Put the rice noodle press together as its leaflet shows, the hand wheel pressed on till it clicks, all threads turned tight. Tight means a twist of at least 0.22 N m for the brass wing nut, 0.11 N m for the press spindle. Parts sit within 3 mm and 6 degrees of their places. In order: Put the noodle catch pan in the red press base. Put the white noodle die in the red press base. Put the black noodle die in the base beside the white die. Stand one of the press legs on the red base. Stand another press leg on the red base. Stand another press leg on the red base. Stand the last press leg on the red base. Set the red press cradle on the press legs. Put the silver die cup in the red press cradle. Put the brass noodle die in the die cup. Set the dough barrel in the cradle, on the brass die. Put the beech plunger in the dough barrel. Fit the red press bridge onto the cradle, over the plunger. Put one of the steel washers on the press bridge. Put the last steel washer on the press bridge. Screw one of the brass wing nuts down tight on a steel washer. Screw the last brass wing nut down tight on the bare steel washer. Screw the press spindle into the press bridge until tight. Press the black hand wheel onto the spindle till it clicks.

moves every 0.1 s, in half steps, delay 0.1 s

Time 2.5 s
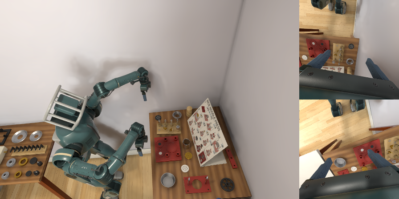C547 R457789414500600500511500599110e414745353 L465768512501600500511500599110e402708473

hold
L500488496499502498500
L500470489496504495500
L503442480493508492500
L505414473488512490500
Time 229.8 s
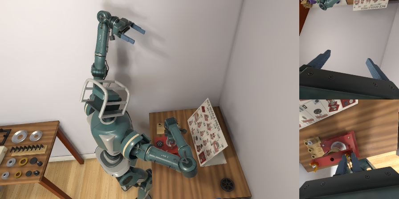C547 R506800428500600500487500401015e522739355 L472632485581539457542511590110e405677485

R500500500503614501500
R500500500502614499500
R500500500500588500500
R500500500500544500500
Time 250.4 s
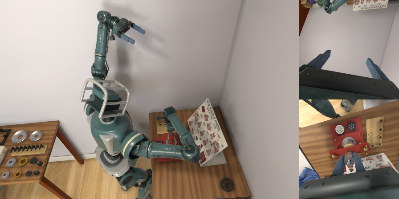C547 R506792443500600500497500600027e528733371 L472632485581539457542511590110e405677484

R498518501
R500516500
R500514500
R500512500
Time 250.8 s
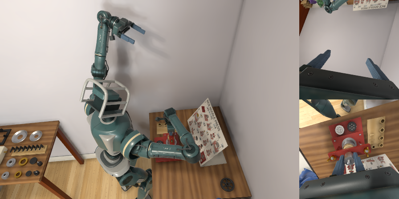C547 R505796443499600500497500600027e529735372 L472632485581539457542511590110e405677484

hold
hold
hold
R500502500498546501500
R500502500498592501500e500496504
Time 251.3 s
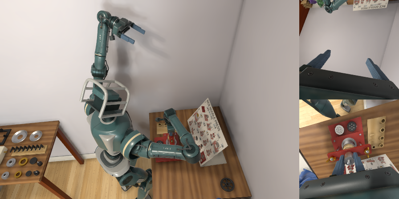C547 R505797443499600500497500600027e529735372 L472632486581539457542511590110e405677484

R500504500498610501500
R500504500498612501500e499490503
R500504500498612501500
R500504500498612501500
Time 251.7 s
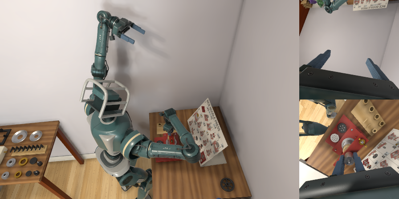C547 R506797443499600500565500576027e529734372 L472632486581539457542511590110e405677484

R500504500498614501500e500496504
R500504500498614501500
R500504500498614501500e499490498
R500504500500612500500
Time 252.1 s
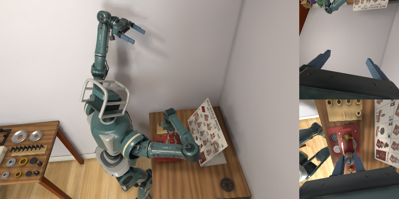C547 R506797443500600500599501515027e528733372 L472632485581539457542511590110e405678485

R500502500500612500500
R499502498499614503500e497492499
R499502498501614502500
R500502500500612500500
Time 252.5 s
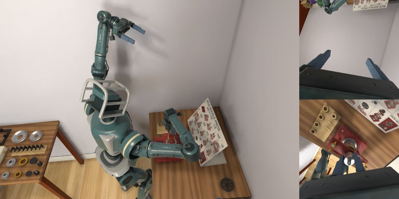C547 R506797443499600500571500430027e528731372 L472632485581539457543511590110e405678485

R500502500498612501500
R499502498500614500500e497490499
R497502499500614500500
R498502501498612501500
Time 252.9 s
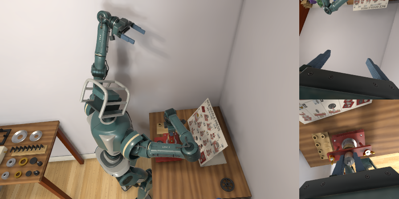C547 R506797443499600500496500400027e528730372 L472632485581539457543511590110e405678485

R500502500500612500500e498492501
R499502498500606500500
R498502501498568501500
hold
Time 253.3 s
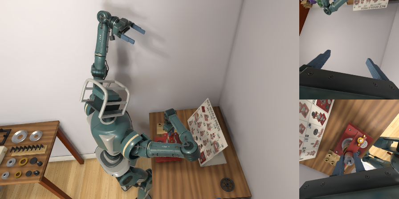C547 R506798443499600500425499433027e527728372 L472632485581539457543511590110e405677484

hold
hold
R500504500500500500510
R500504500500500500509
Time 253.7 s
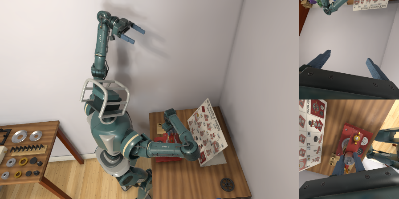C547 R506798443499600500418499442027e527728372 L472632485581539457543511590110e405677484

hold
hold
R500498500498492501500
R500498500500454500500
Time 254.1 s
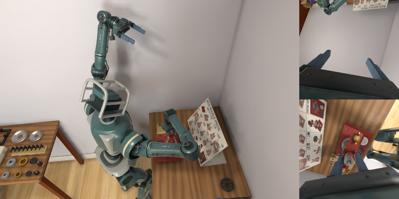C547 R506798443499600500418499442036e527729372 L472632485581539457542511590110e405677484

R501500502501412502500e500502500
R501500502501390502500
R501498502500388500500
R500498500502388499500
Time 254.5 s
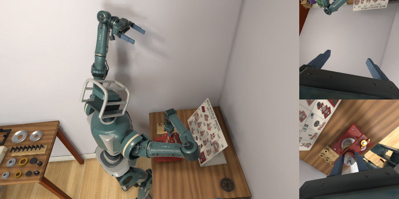C547 R506798443498600499459499409036e527729372 L472632485581539457543511590110e405678485

R498500501502388499500e501504497
R498500501500386500500
R498500501500386500500
R500500500500386500500
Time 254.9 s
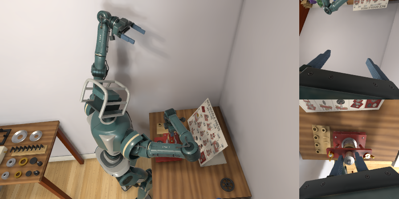C547 R506798443499600500539500408036e528731373 L472632485581539457543511590110e405678485

R500500500500388500500e502504499
R500500500501388502500
R500500500501386502500
R500500500501386502500e501504497
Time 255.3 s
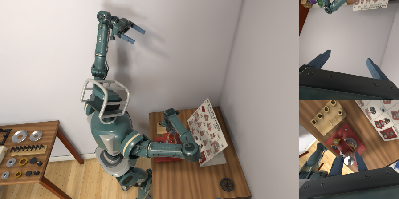C547 R506798443499600499594501466036e528732373 L472632485581539457543511590110e405677485

R500498500500388500500
R498498501502388499500
R499500498500386500500e501506497
R499500498500386500500
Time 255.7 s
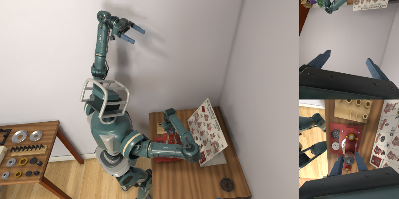C547 R506797443499600500589501546036e529734372 L472632486581539457543511590110e405677484

R500498500501388502500
R500500500501388502500e500502496
R500500500500388500500
R500500500500386500500
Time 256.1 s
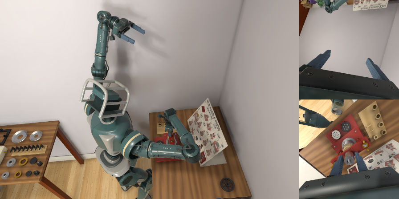C547 R506797443499600500526501597036e529735372 L472632486581539457542511590110e405678485

R500500500500386500500
R502500499500388500500e501504497
R500500500501388502500
R500498500501386502500
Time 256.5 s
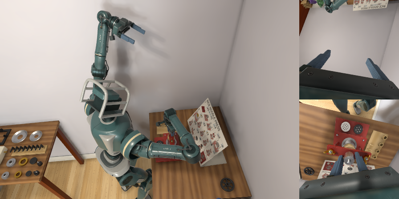C547 R506797443499600499446500584036e529736372 L472632485581539457543511590110e405678485

R500498500500386500500e501502502
R500500500502388499500
R500500500502394499500
R500500500500432500500
